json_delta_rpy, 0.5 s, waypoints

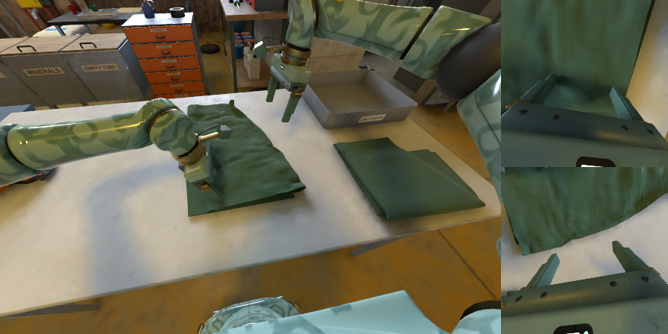R 633 -168 132, -3 19 -98, 99 17 0, 100. L 483 32 20, 0 -31 -95, -100 -1 0, 101. Base. Head -10 52. Camera 211 -13 412, 61 -11 -79, -17 -98 0

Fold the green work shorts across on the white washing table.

{"right": {"position": {"x": 0.1, "y": 0.1, "z": -0.1}}, "left": {"position": {"x": -2.1, "y": 20.1, "z": -0.9}, "rotation": {"roll": 0.1, "pitch": 0.0, "yaw": 0.1}, "grip": 0.89}, "base": {"forward": 0.1, "left": -0.1, "turn_left": 0.0}}
